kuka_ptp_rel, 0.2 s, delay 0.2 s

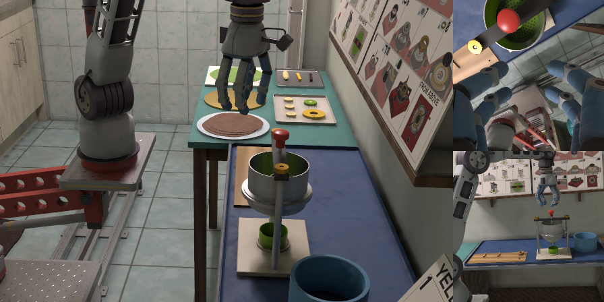R joints 48 21 73 0 86 72, 694 -419 329, 0 0 -100, -49 -87 0, 45, tips 18 -31 147, 18 30 146, -18 30 146, -18 -30 146. Torso joints 305. Camera 695 -1388 675, -3 91 -42, 100 4 2

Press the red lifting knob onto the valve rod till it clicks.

PTP_REL {A1 0.07, A2 -0.06, A3 0.05, A4 0.00, A5 0.01, A6 -0.07}
GRIP(45.9)
